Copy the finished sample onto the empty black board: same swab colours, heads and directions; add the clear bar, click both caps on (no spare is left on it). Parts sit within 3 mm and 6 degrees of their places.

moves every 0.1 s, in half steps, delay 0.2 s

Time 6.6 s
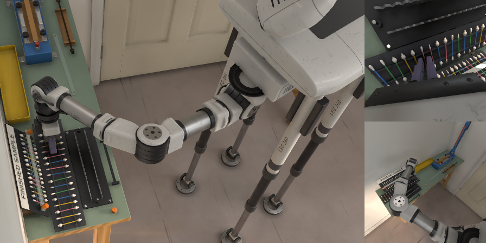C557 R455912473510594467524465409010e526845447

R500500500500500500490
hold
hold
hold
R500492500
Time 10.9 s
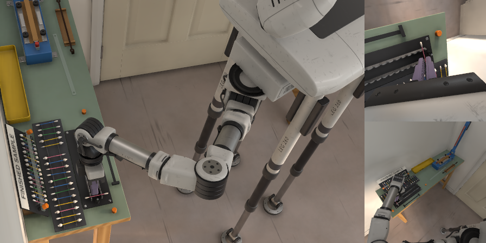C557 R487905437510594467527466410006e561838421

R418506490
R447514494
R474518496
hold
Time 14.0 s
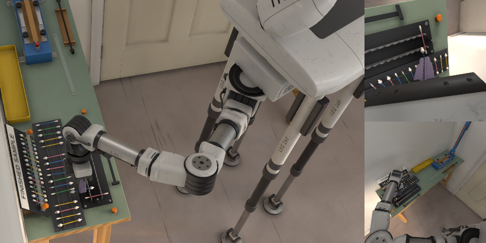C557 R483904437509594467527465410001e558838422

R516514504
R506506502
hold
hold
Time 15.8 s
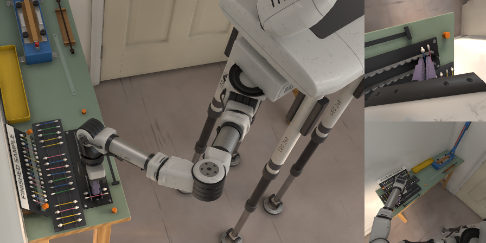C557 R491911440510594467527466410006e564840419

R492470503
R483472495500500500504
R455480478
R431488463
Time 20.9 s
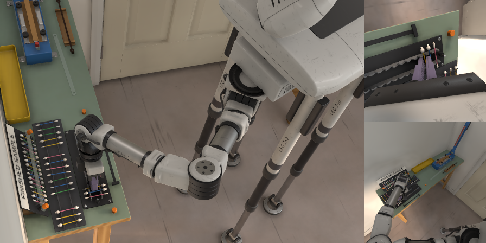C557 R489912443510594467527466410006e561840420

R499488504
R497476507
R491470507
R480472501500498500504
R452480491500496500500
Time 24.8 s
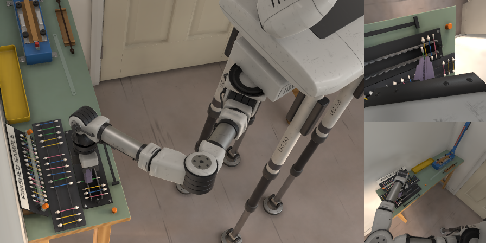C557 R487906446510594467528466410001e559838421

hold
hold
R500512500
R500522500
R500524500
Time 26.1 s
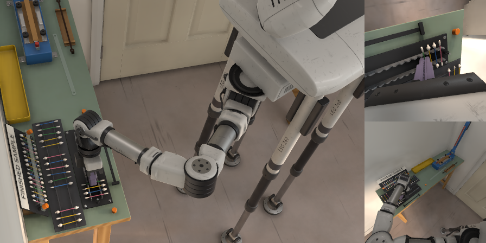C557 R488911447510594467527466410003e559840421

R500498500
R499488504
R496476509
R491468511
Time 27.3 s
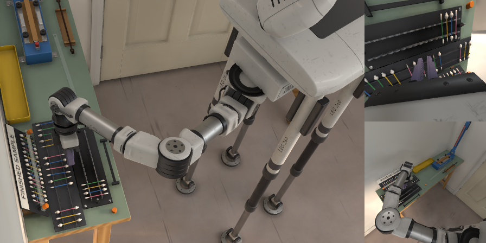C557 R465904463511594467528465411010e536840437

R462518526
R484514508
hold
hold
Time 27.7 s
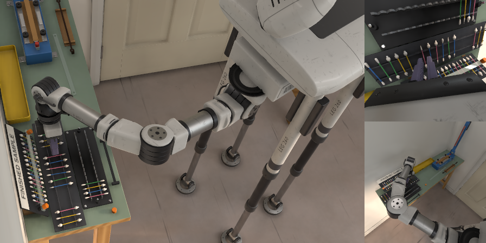C557 R456907470511594467528465411010e529842444

R500500500
R500504500
R501514496
R504526491
R503526488
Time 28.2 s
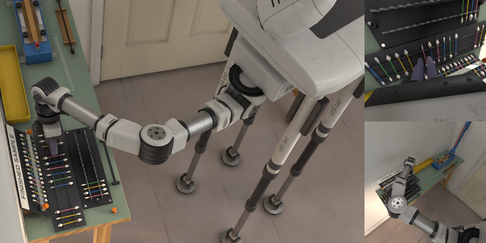C557 R456908470510594467528465411010e528843445

R501520492
hold
hold
hold
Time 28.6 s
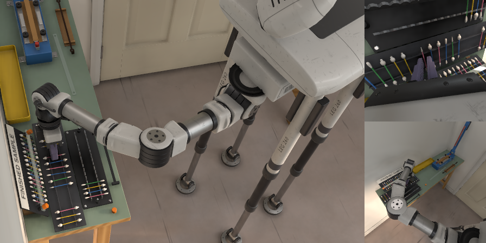C557 R457912468510594467528465411010e529845444

R500500500500500500490
hold
hold
hold
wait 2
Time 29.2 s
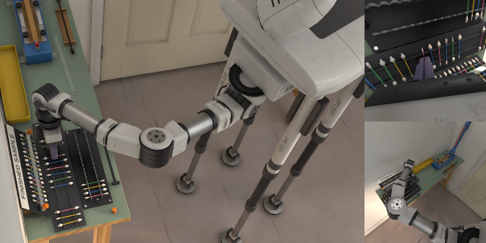C557 R457912468510594467528465411001e529845444

R500492500
R500480500
R505470498
R510468496
R528474483
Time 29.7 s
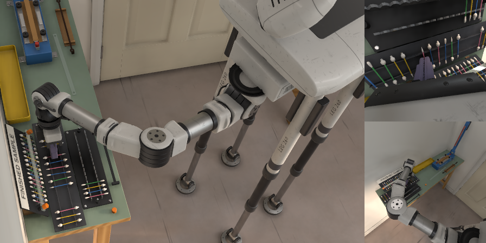C557 R457910468510594467528465411001e529844444

R557482467
R579490454e569492435
R587494451e576492436
R587500449501502498500
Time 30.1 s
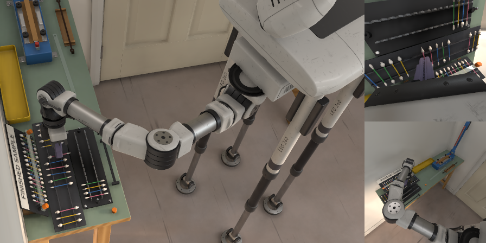C557 R465905463510594467528465411001e538839435

R587500449
R574506456
R548514472
R525516486
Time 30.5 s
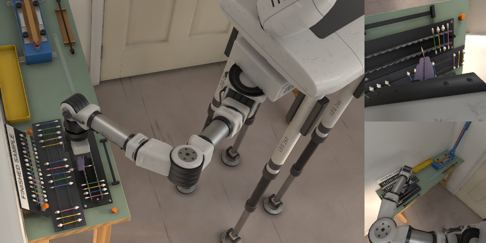C557 R482904453510594467527466410001e554837424

hold
hold
hold
hold
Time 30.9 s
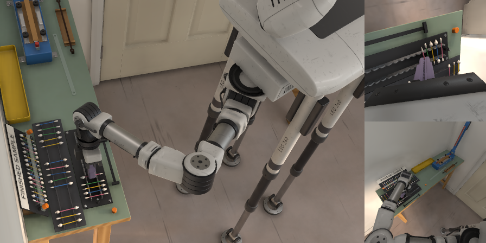C557 R487907450510594467527466410001e557838422

R500512500
R500522500
R500524500
R498518499
R498510499
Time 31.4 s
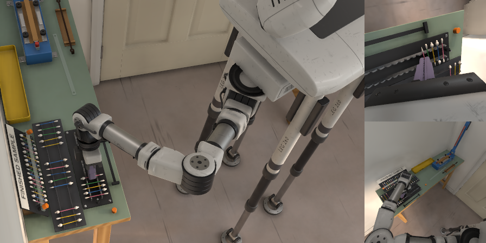C557 R487910450510594467527466410001e557840422

R500506500500500500510
R500502500500500500507
hold
hold
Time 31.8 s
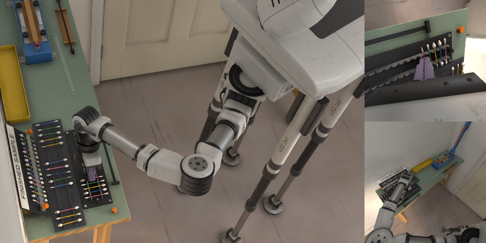C557 R487912450510594467527466410001e556840422

R500498500
R499486504
R497474507
R495470502
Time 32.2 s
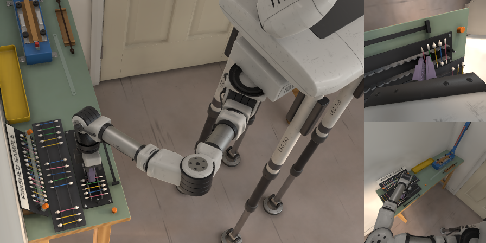C557 R487911450510594467527466410006e556840422

R491474490500500500504
R478480463
R463488437
R455494424500498500500
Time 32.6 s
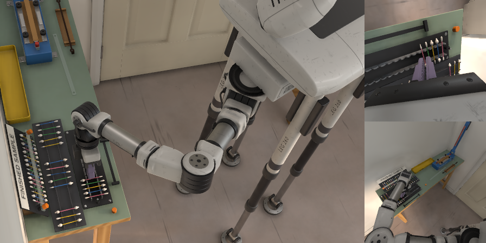C557 R485906450510594467527466410006e556837423

R453498423
R453500423
R454502427499498502500
R466510445
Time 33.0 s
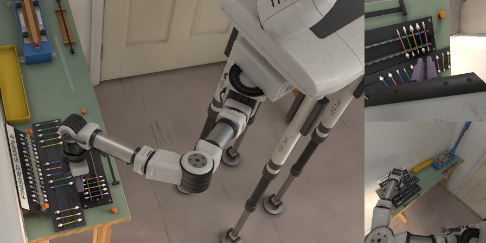C557 R476904434511594468528466410010e554839424

R480516468
R492514488
hold
hold
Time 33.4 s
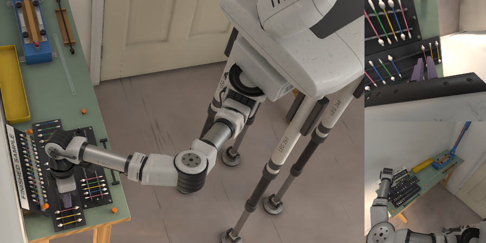C557 R470906425511594468529466411010e552841425

hold
R502514494
R504526491
R504528491
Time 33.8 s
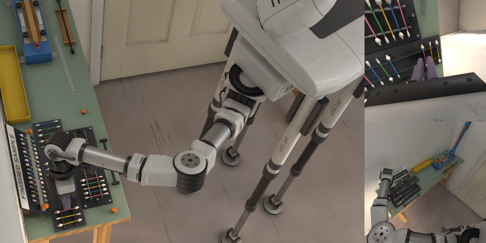C557 R470907425510594467529466411010e552841425

R502520494
R501510496
hold
hold
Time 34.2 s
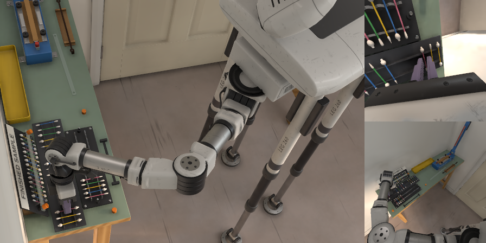C557 R471912423511594467529466411010e552844424

R499500502500500500490
hold
R500500500
hold
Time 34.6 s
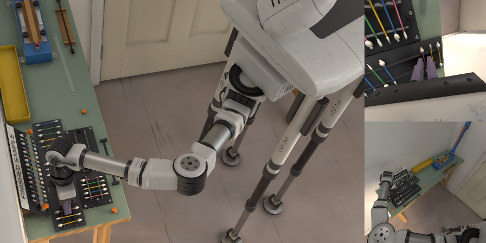C557 R471912423510594467529466411010e552844424

R500496500
R500486500
R499474502
R504468506
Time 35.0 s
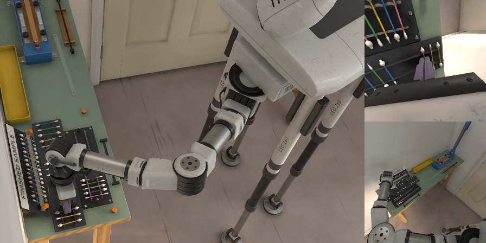C557 R471911423510594467529466411001e552843424

R508470516
R521478543500502500500e510490496
R534486572
R541494586
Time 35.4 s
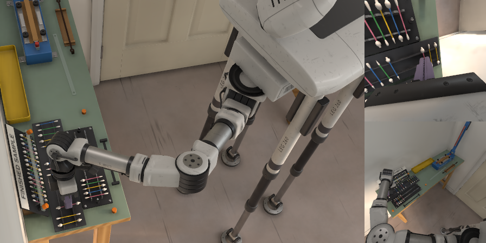C557 R472906425510594467529466411001e553840424

R543498586501500498500
R544502589501502498500
R541504586
R530510564
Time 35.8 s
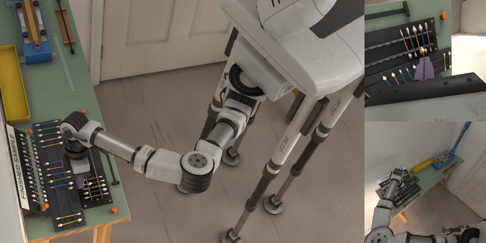C557 R480904442510594467528466410001e556838423

R517516537501500498500
R508514516
hold
hold
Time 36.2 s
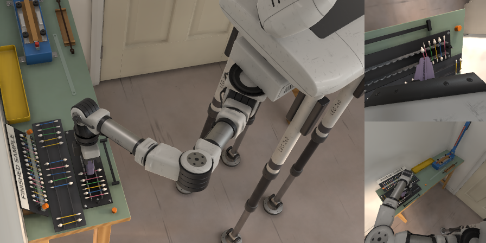C557 R486907454510594467527465410001e554838424

hold
R501512498
R501522498
R500524500
R499518502
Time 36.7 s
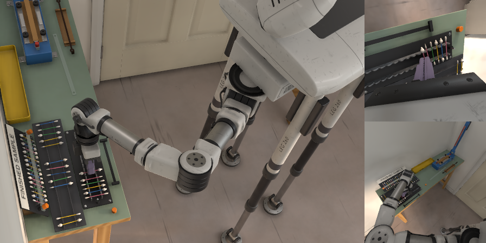C557 R486907454510594467527466410001e554838424

R500510500
R500504500500500500510
R500502500500500500507
hold
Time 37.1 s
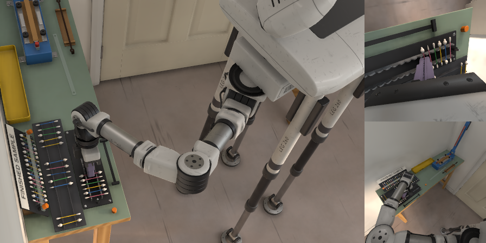C557 R486911454510594467527466410001e554840423

hold
hold
hold
R500498500
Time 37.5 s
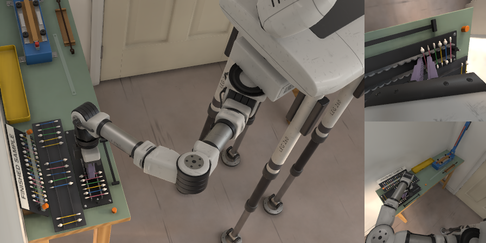C557 R486912454510594467527466410009e554840423

R499486504
R495474507
R489470506
R480472503500502500504
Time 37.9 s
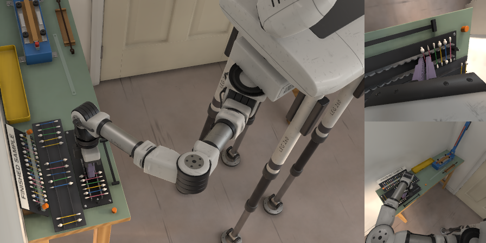C557 R486911454510594467527466410006e554840424

R450480501
R421488498501504498500
R403496500
R404502498500504500500
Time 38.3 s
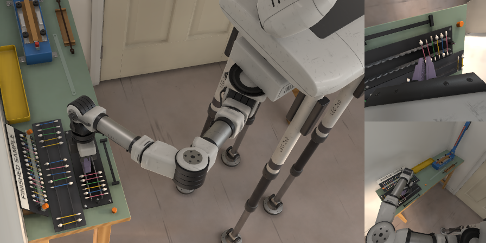C557 R481905455510594467526466410006e551838426

R429510499
R458516498500502500500
R483514500
hold
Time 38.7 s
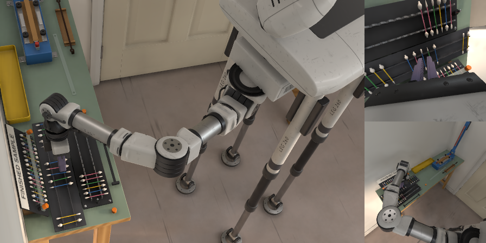C557 R463905455511594467524466409010e538840435

hold
hold
R500514494
R502526490
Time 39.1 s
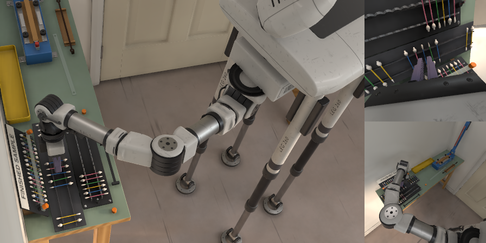C557 R461907455511594467523466409010e536841436

R503528488
R503518493
R501510496
R500504500
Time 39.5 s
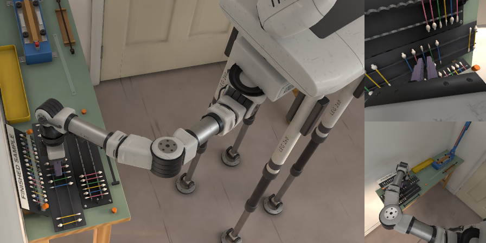C557 R461911453511594467523466409010e537844435

hold
R499498502500500500490
hold
R500500500
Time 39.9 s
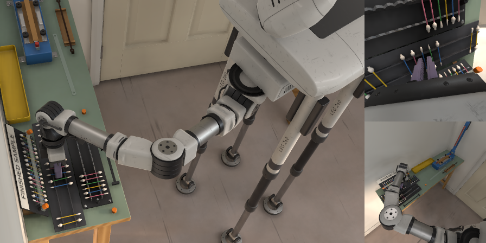C557 R461912453510594467523466409010e537844435

hold
R500498500
R500486500
R502474501
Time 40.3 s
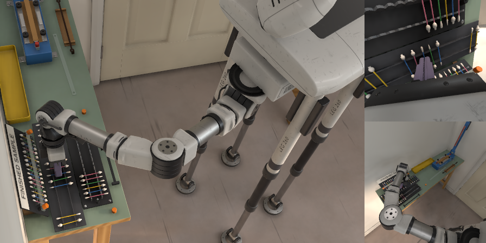C557 R461912453510594467523466409001e537844435

R506468500
R518472503499498502500
R546480508e531488476
R576486515500498500500e549486464
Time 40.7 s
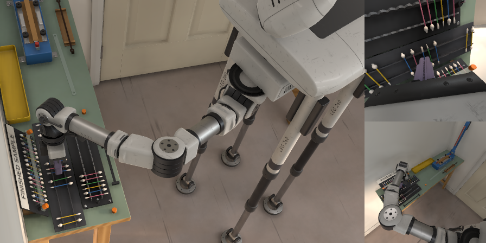C557 R462908453510594467523466409001e537842435

R592492518500496500500e557486460
R592500518e555488464
R568510512500498500500e541498473
R540516508500498500500
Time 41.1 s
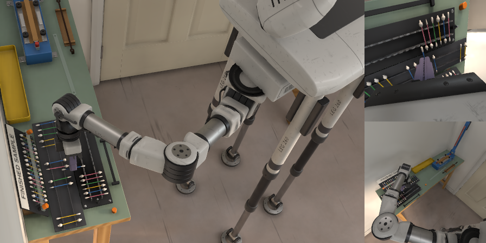C557 R475904456510594467525466410001e546838429

R516514504
hold
hold
hold
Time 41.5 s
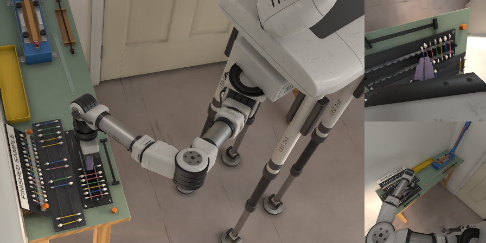C557 R485907457510594467527466410001e552838425

R500512500
R500522500
R500524500
R500516500
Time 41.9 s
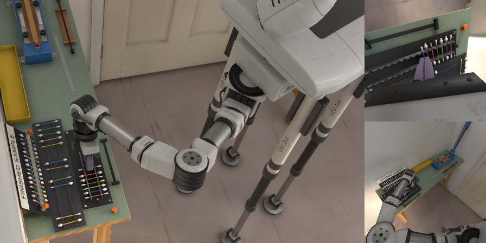C557 R485909457510594467527466410001e552840425

R500510500
R500506500500500500510
R500502500500500500507
hold
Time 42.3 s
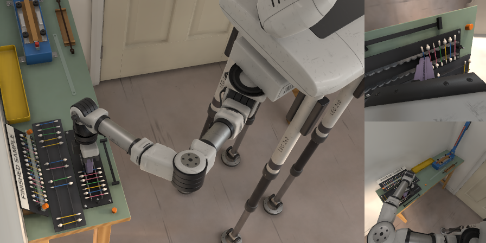C557 R485911457510594467527466410001e551841425

hold
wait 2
R500498500
R499488504
R497476507
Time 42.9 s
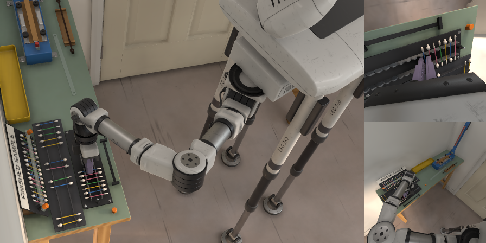C557 R485912457510594467527466410006e551841425

R491468505
R482470497500498500504
R455480482
R428490471499496502500
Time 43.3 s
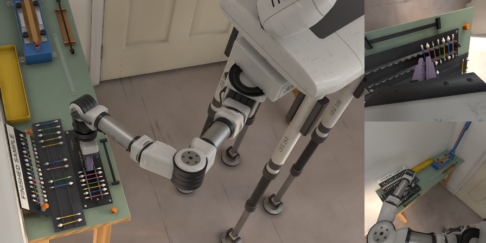C557 R484907458510594467527466410006e550838426

R413496465499496502500
R415500466499496502500
R437510475
R465518486499498502500
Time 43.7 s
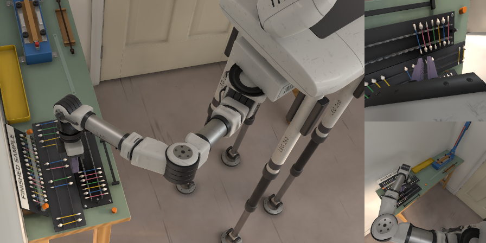C557 R471905453510594467529466411010e544839430

R485514494
hold
hold
hold
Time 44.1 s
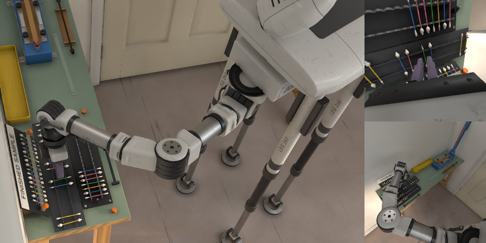C557 R462907450511594467531466411010e539841434

R502514494
R502526490
R502528490
R502520494500500500490
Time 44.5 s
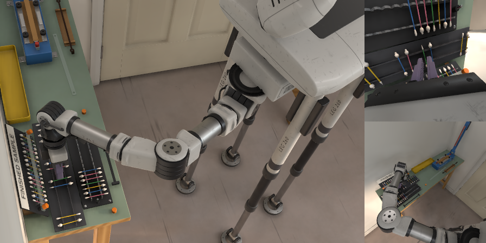C557 R463909449510594467531465411010e539843433

R501510496
hold
hold
hold
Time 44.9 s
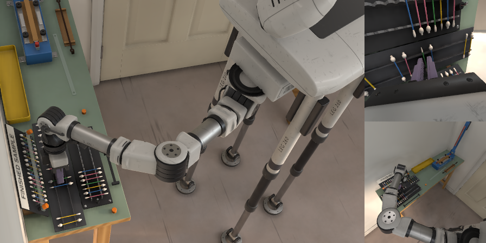C557 R463912448510594467531466411005e539844433

hold
R500498500
R500486500
R500474500500498500500
R502474501500486506500
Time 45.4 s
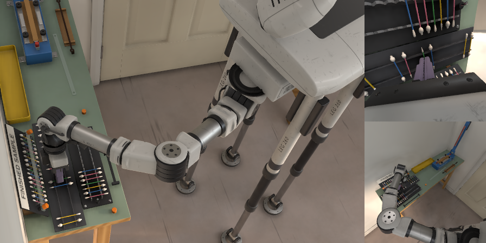C557 R463912448510594467531465411001e539844433

R503480503497468512500
R509480506494436521500
R513476510490410530500e509494495
R523478513488396536500
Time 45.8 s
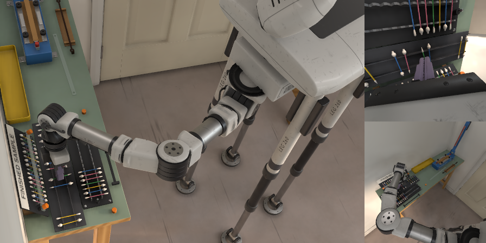C557 R463907448510594467542466415001e540841433

R528484516489394537500
R529490518489394537500
R531496519489392537500
R532500522489392537500
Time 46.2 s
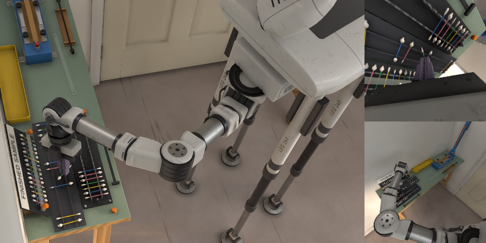C557 R467903451510594467591478465001e543840431

R532500522489392537500
R533500520488392536500
R531500519488392534500e513504490
R530502521489394537500
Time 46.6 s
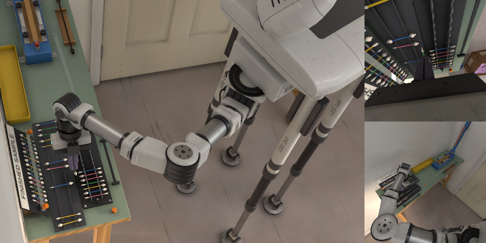C557 R474903455510594467588508547001e547838429

R530506521489394537500
R529512518489392537500
R524518514490396535500
R516520509491420527500
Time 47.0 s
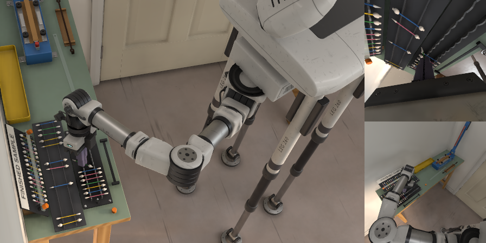C557 R480903459510594467537527589001e548838427

R507516505495448517500
R501508503496474509500
R500504500499490504500
hold
